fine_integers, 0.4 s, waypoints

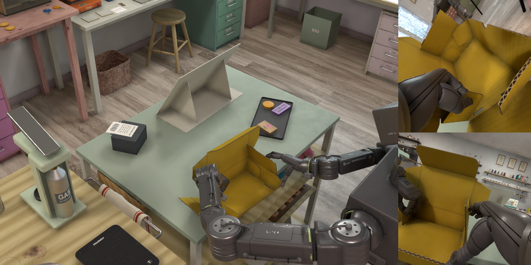R 478 -98 898, 49 43 -76, 87 -22 45, 81, tips 13 -20 98, 17 101 98, 3 98 101, -11 97 98, -23 90 84. L 582 91 847, 22 4 -98, -2 100 4, 0, tips 14 -32 104, 18 -42 105, 5 -40 104, -10 -37 101, -23 -40 92. Base. Camera -111 968 2027, 52 -58 -62, -74 -68 1
47790,-9779,89774,21820,19582,10909,8060,1270,-2000,9819,1710,10052,9795,311,9777,10121,-1060,9730,9780,-2284,8974,8443,58248,9095,84674,-270,29232,550,0,1421,-3150,10369,1767,-4156,10529,455,-3963,10430,-970,-3747,10057,-2299,-3964,9184,0,0,0

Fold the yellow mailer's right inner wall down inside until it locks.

48782,-9264,89531,20434,18644,11420,8060,1270,-1208,10204,1799,8986,10318,312,9094,10434,-1060,9081,10183,-2323,8949,8471,58288,9134,84156,-234,29319,585,0,1528,-6075,8857,1486,-1899,9344,437,-3518,10240,-954,-3649,10010,-2305,-3958,9183,1,0,1
